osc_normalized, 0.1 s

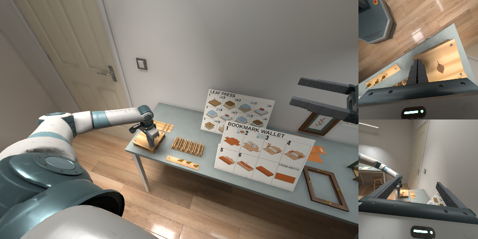R 658 -60 574, 11 99 -10, 99 -11 0, 128. L 496 486 79, 0 0 -100, 18 98 0, 2. Base. Camera 125 46 833, 60 39 -70, 54 -84 0

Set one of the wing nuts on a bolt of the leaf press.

[0.000, 0.000, 0.000, 0.000, 0.000, 0.000, -1.00, 0.000, 0.000, 0.000, 0.000, 0.000, 0.000, 0.99, 0.000, 0.000, 0.000]
